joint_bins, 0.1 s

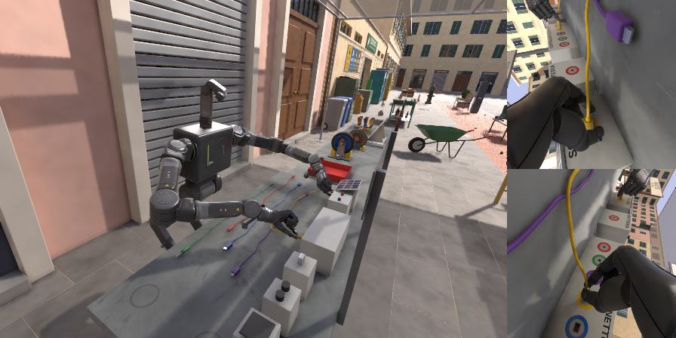R joints 70 50 -81 101 48 -21 -42, 603 -134 53, 86 0 -51, 0 100 0, 0, tips 16 37 124, 17 54 126, 6 44 72, -10 40 65, -21 39 58. L joints 57 62 -59 79 123 -35 -126, 620 343 43, 83 -1 -56, 2 100 0, 13, tips 15 -27 124, 15 -68 126, 7 -43 74, -10 -40 66, -21 -39 59. Torso joints 271. Base. Camera 855 -922 653, -47 80 -38, 85 53 5

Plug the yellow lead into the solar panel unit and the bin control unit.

129 127 127 126 130 129 127 1 128 128 128 128 128 128 128 128 127 128 128 127 128 128 127 128 128 128 128 128 128 128 35 128 128 128 128 128 128 128 128 128 128 128 128 128 128 128 128 128 128 128
